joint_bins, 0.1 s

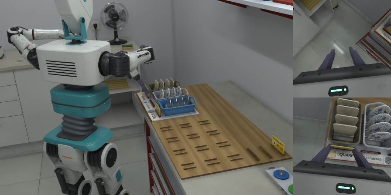R joints 83 0 -103 59 -115 87 116, 598 -79 880, 29 -37 -88, -79 -61 0, 89. L joints 125 64 -121 120 -97 69 56, 489 290 1040, 42 0 -91, 0 -100 0, 60. Torso joints 399. Base. Camera -1221 -1027 1665, 82 43 -38, 44 -90 -7

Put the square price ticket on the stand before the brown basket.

127 128 127 129 127 127 127 151 128 128 128 128 128 128 128 120 128 128 128 128
